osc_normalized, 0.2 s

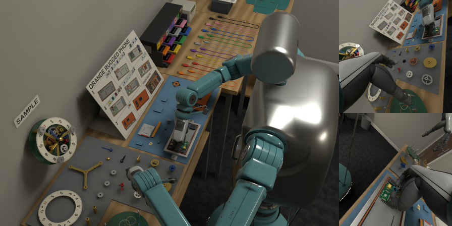R 384 -13 14, 0 0 -100, 4 100 0, 8, tips 17 30 107, 17 64 108, 6 43 73. L 422 302 150, 0 0 -100, -77 64 0, 96, tips 15 12 123, 21 -106 124, 4 -106 125. Base. Camera 88 891 1253, 24 -64 -73, -94 -34 -1

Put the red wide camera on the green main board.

[0.000, 0.000, 0.012, 0.000, 0.000, 0.000, 0.82, 0.000, 0.000, 0.000, 0.000, 0.000, 0.000, 0.000, 0.000, 0.000, 0.000, 0.000, 0.000, 0.000, 0.000, 0.000, -1.00, 0.000, 0.000, 0.000, 0.000, 0.000, 0.000, 0.000, 0.000, 0.000, 0.000, 0.000, 0.000]
